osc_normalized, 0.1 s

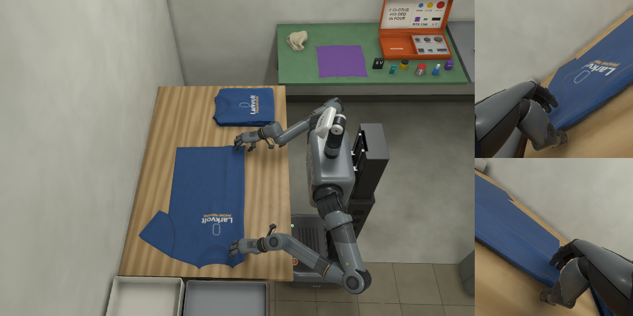R 441 -294 33, 35 0 -94, 94 0 35, 51, tips 17 12 124, 26 78 125, 6 81 125, -15 76 121. L 440 291 34, 34 0 -94, -94 0 -34, 50, tips 17 -13 123, 26 -79 125, 6 -78 124, -16 -80 122. Base. Camera 347 994 1758, 6 -58 -81, -100 -3 -5

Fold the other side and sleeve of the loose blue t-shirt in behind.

[-0.008, 0.001, 0.005, 0.000, 0.000, 0.000, -0.09, 0.000, 0.000, 0.000, 0.000, 0.000, 0.000, 0.000, 0.000, 0.000, 0.000, 0.000, 0.000, -0.007, 0.001, 0.000, 0.000, 0.000, 0.000, -0.10, 0.000, 0.000, 0.000, 0.000, 0.000, 0.000, 0.000, 0.000, 0.000, 0.000, 0.000, 0.000, 0.000, 0.000, 0.000]
